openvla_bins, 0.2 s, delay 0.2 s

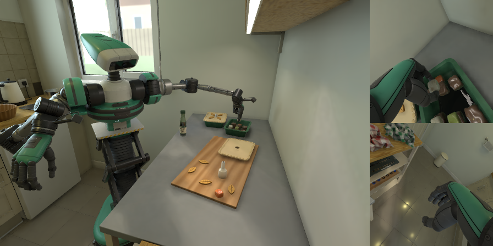R -423 172 562, 0 93 36, -10 36 -93, 40, tips 15 19 124, 21 74 125, 4 74 126, -12 75 122, -27 77 109. L 392 -29 1338, 0 93 36, -44 33 -84, 15, tips 15 -26 124, 15 -66 125, 6 -45 65, -10 -42 58, -22 -41 52. Base. Camera 540, 0 -93 -36

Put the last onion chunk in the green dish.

128 128 128 128 128 128 106 128 128 128 128 128 128 128 128 128 128 128 128 128 128 128 128 135 131 128 128 128 1 128 128 128 128 128 128 128 128 128 128 128 128 128 128 128 128 128 128
